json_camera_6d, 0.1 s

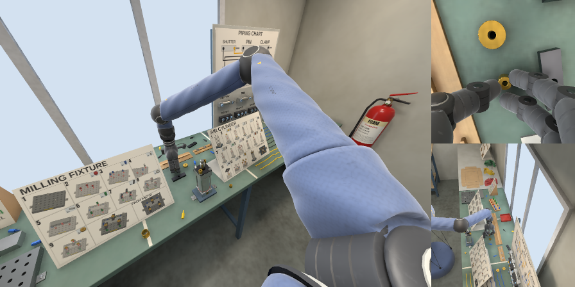R -241 148 864, 1 83 56, 34 53 -78, 2, tips 0 -14 175, 15 16 178, -15 6 175. Base. Camera 633, 0 -82 -57
{"arm": {"position": [-0.241, 0.148, 0.864], "rotation": [0.941, -0.198, 0.274, 0.338, 0.528, -0.779], "gripper": 0.002, "thumb": [0.000, -0.014, 0.175], "index": [0.015, 0.016, 0.178], "middle": [-0.015, 0.006, 0.175]}, "base": [0.000, 0.000, 0.000]}

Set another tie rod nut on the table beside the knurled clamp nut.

{"arm": {"position": [-0.241, 0.148, 0.864], "rotation": [0.941, -0.198, 0.274, 0.338, 0.528, -0.779], "gripper": 0.000, "thumb": [0.000, -0.011, 0.174], "index": [0.015, 0.011, 0.176], "middle": [-0.015, 0.006, 0.175]}, "base": [0.000, 0.000, 0.000]}
